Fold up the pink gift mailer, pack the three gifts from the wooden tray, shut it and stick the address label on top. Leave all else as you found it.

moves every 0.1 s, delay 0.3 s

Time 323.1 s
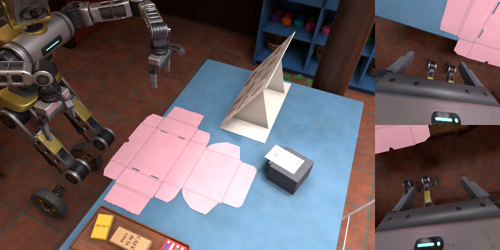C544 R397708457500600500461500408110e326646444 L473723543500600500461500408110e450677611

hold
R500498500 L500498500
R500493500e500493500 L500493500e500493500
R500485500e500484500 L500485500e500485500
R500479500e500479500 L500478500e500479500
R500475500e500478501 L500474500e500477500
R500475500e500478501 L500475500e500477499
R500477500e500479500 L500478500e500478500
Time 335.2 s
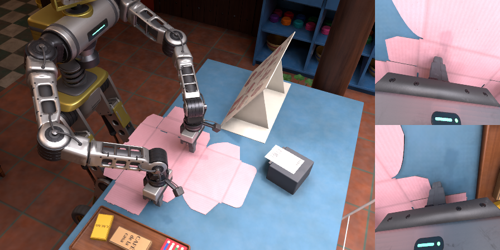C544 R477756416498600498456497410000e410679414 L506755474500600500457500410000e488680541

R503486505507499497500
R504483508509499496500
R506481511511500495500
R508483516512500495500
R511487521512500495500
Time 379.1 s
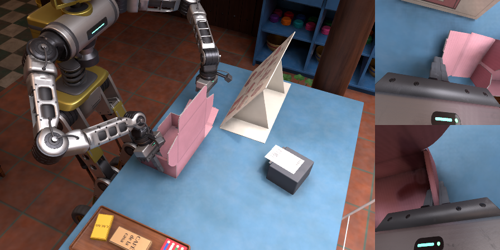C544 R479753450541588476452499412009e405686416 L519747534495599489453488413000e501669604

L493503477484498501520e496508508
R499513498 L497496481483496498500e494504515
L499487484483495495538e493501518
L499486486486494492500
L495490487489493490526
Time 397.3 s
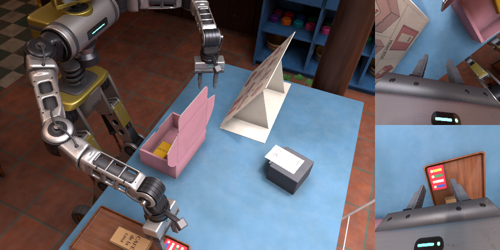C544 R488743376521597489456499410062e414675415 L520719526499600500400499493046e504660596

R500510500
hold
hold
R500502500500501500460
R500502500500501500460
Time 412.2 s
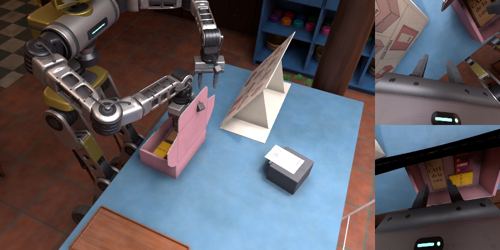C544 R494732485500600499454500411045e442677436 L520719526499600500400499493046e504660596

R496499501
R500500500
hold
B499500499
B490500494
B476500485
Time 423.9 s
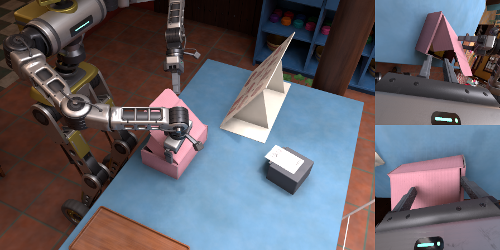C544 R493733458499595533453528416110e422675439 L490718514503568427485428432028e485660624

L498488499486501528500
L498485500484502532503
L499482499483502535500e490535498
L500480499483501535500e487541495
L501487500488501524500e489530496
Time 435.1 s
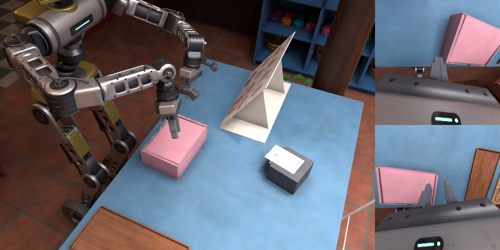C544 R491706448518595473488475404030e417654432 L502726517490597477457475413000e486690598

hold
hold
hold
L499500500
hold
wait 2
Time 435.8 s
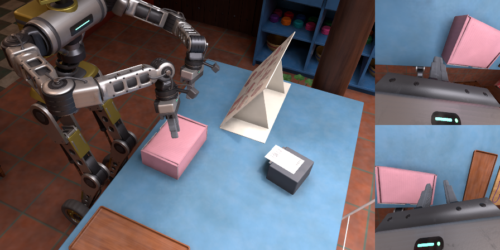C544 R491705448518594473489474404030e416653431 L502727518490597478458476413000e486690596

B502500504
B506500517
B512500534
R502501501 L502501502 B518501549
B522501560
R502501501 B524502566
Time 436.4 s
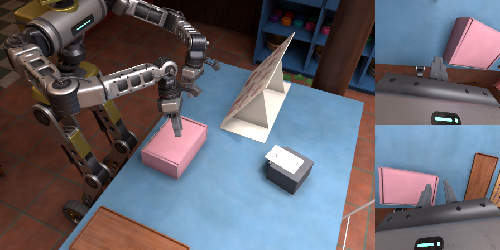C544 R496705451519594473492475404030e419653432 L504726521491597478461476411000e486690598

R501500501 B523502566
B521501560
B517500549
B512500533
R499500498 L499500499 B506500515
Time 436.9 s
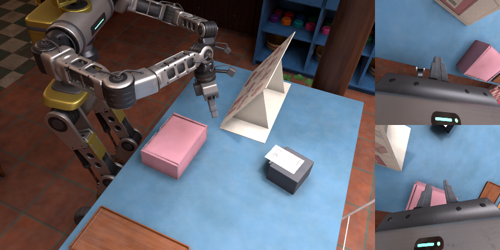C544 R523705472524595478512474404030e454653439 L517727543495597476480476405000e482690615

R498499498 L499500498
L499499498
hold
hold
R514508490496494495500 L500500500
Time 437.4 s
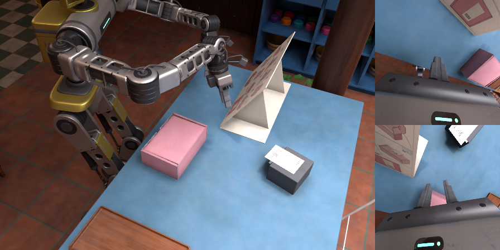C544 R534705484526595480522474406030e470653444 L521727554498597476490476404000e479690623

R528516480490488489500
R536526473483482484500
R540531472477477480500
R540534473473477479500
R538534475471478479500e502521506
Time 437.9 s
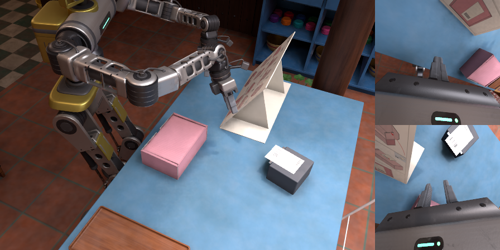C544 R542710479538589475529463412030e469655443 L521726554498597476490476403000e479690623

R537538476469481480500e505528515
R536540478470484482500e507536524
R530536484476488487500
R523525489484493491500
R512514494492497495500
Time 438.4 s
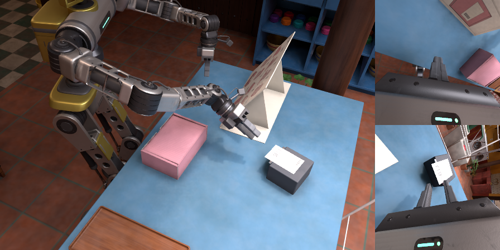C544 R563729465577550461533416457030e470666446 L521726554498597476490476403000e479689623

hold
hold
hold
R507500497
R513500494
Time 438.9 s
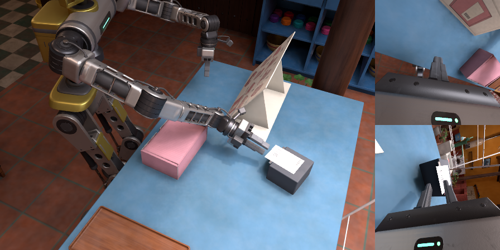C544 R571738461585533460526406478030e471679456 L521726554498597476490476403000e479689623

R515501493
R513500494500500500488
R507496497
R502492499
hold
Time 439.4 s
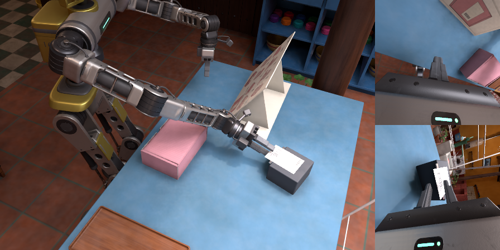C544 R576738459585533460526406478030e472680460 L521726554498597476490476403000e479690623

R500498500
hold
R500500499500500500482
R500500499
hold
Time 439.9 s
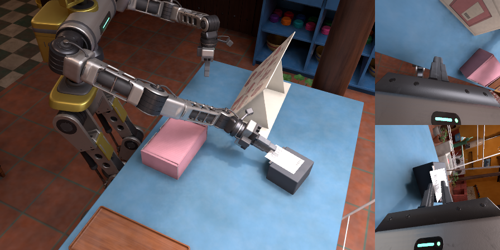C544 R577736458585533460526406478018e473680460 L521726554498597476490476403000e479690623

hold
hold
hold
R498490501
R495478502
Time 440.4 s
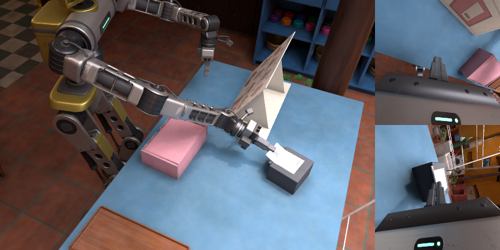C544 R578736458586532460525406478000e473680460 L521726554498597476490476403000e479689623

R492465504e499470478
R491461505500499500500
R486465512500497501500
R477472520501493502500
R466485530501491503500
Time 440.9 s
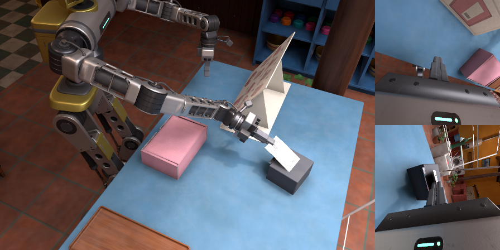C544 R575725459586533460526406478000e472673454 L521726554498597476490476403000e479690623

R460495535501491503500
R464499532500493502500e494494490
R473498522500496500500e497495495
R486499511500498500500
hold
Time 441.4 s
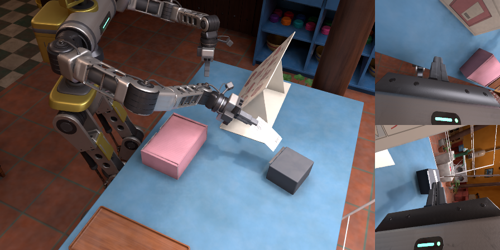C544 R559716473589537472533408480000e468662441 L521726554498597476490476404000e479690623

hold
R500500501
B499500499
B497500491
L500500500 B493500476
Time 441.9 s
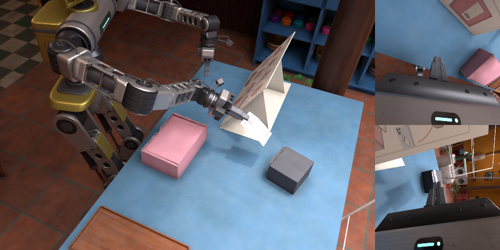C544 R554715477589537474533408482000e467660440 L521726554498597476490476403000e479689623

R499500498 L500500499 B489500460
B485501447
R499500498 B482501437
B480501432
L499500499 B481501432
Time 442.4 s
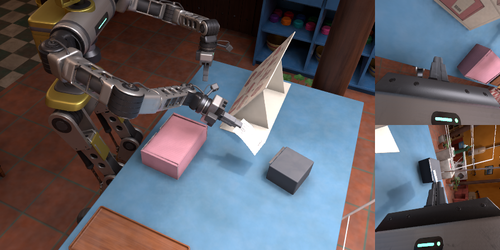C544 R547715467587537468532408480000e458660436 L519727546496597476483476404000e482689618

B482501436
B485501445
L501500501 B488501458
R501500501 B492501473
L501500501
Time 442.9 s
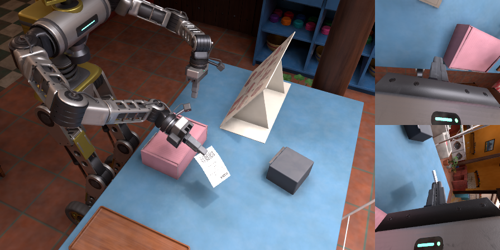C544 R515715436577537448526408472000e421660428 L507727519491597478461476411000e489690598

R502500501 L501500501
L501500501
hold
hold
hold
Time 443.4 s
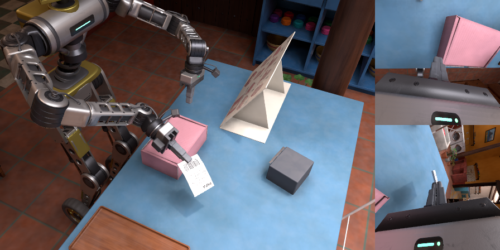C544 R503715428572537442524408470000e408660427 L502726511489597479453476415000e490689591

R499500502 L500499499
R494499512500497500500 L501496494
R488498525501493500500 L502493486
R483500539501488501500 L503495476
R479502549500484500500e493498496 L503497468
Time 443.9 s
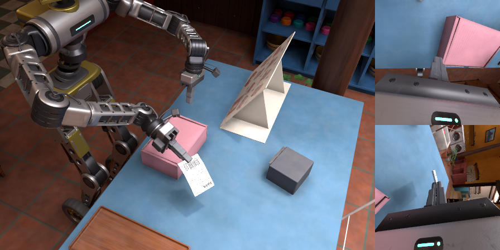C544 R502715429573537442524408470000e408660427 L502726511489597479453476415000e490689591

R477502555500482499500 L503497463
R477501556500483498500 L503495462
R477502555500485497500 L503494464
R478505551499488497500e506512504 L503495469
R483507539499491498500e509509506 L503499477
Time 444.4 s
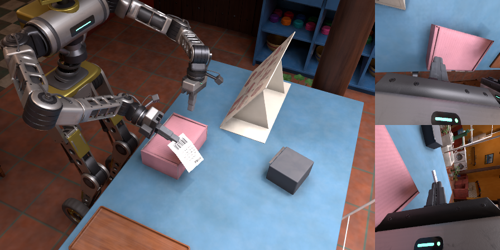C544 R493715450584538460530408476000e404660425 L504724498488597479453476415000e491687577

R488509526499494498500 L502503485
R494507513500496499500 L501503492
hold
R500500500500500500500 L500500500
hold
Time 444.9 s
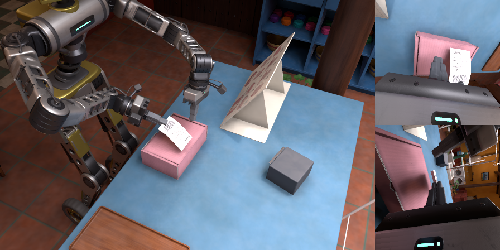C544 R482718473592533478530406483000e406666427 L505723483488597479453476415000e489683562

hold
R500510500
R499519501 L499501498
R496522503 L493505486503500499500
R493520504 L486509473506500497500
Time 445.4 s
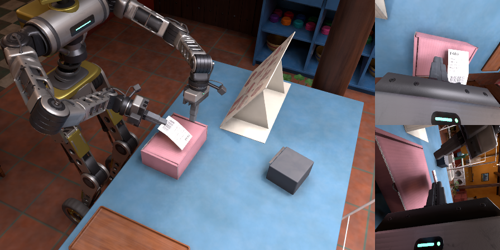C544 R482719474592533479530406483000e406666427 L505723482489597479453476415000e489683561

R493518503 L481513464508500496500
R495516502 L481516464508500496500
R497515502e496514502 L487522475505500497500
R497513502500500500512e494514501 L494527489502500498500
R498505501e495508500 L499527497
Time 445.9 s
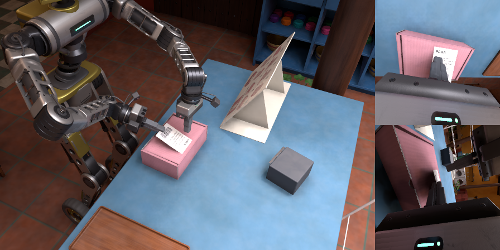C544 R480730475592533479530406483000e407674429 L499728471492599488452486413000e484681549

R498497500500500500505 L500521499
R488494502 L500512500
R478494500500500500505 L500508500
R475494483e468499483 L500502500
R476491464501501501527 L497495501
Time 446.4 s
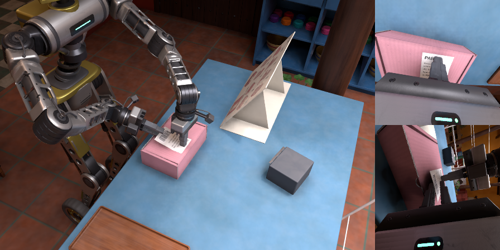C544 R478733476592533479530406484014e405679429 L497738466495599491452490413000e476681539

R479485456505504503500 L484492508
R482479457510508506515 L471493516
R487476456516514509500e460465486 L478503515e509513521
R490476452520520511500e466465491 L491511506
R496482449521525511500e478470495 L499513501
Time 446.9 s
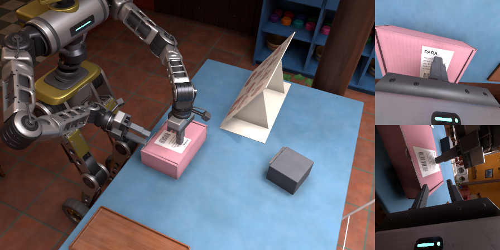C544 R466728464591536477532407480046e387674420 L494736467495599491452490413000e478683541

R499490450520526511500e489477498 L500510500
R501499459516524509500 L500503500
R501506470512521507500 L498496501
R500506484506513504500 L485493509
L471492517
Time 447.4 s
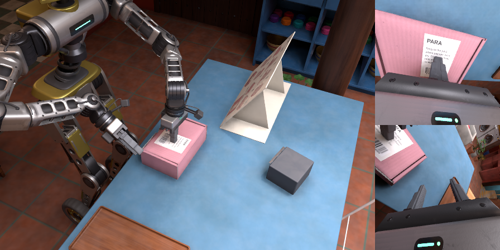C544 R462717436568563463530430435060e372658415 L488738470495599490452489413000e480686547

R500500500500501500500 L476501514
L490511505
L499514500
L500509500
L500496500
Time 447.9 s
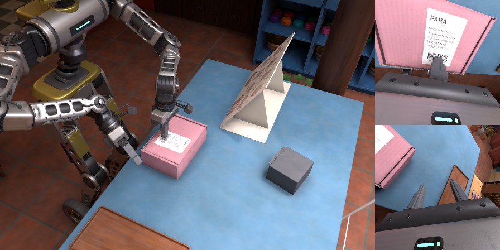C544 R462719430558569458522437426060e374656416 L479737475495599491452489413000e481690552

R500501499 L501480501500500500525
L503468506
L506466515499500499540
L513476531499500498539
L520484546499500496518e520498545
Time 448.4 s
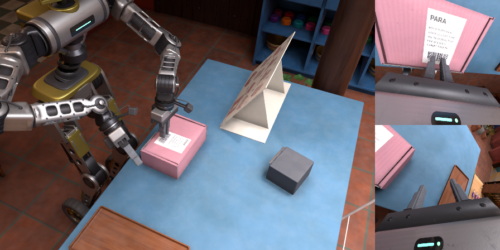C544 R462719430558570458522437426060e374656416 L480733476495599490452489413025e481690552

L523489557498499495500
L525489561497499495500
L526487562497499495500
L526484560497500495500
L521488550498500495500
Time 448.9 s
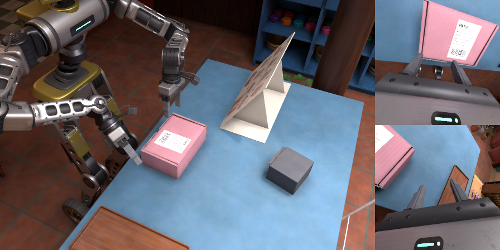C544 R462719430558569458522437426060e374656416 L487723494501599488452490413070e490688570

L516496537499500497500
L509500520500500499500
hold
hold
hold
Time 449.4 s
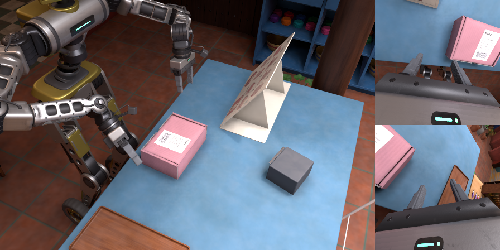C544 R462719430559569458522437426060e374656416 L499717522510598482452489413070e491685600

hold
hold
hold
hold
hold
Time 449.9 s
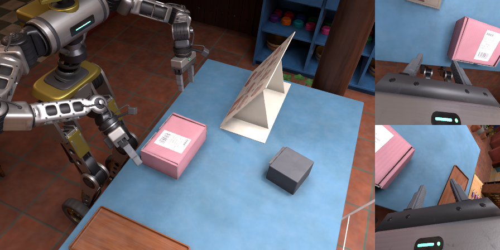C544 R462719430558569458522437426060e374656416 L499717524510598483452489413070e491685602

hold
hold
hold
hold
hold
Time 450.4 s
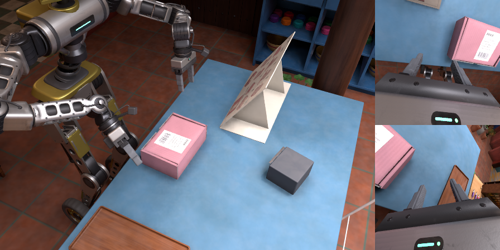C544 R462719430558569458522437426060e374656416 L499717524510598483452490413070e491685602

done
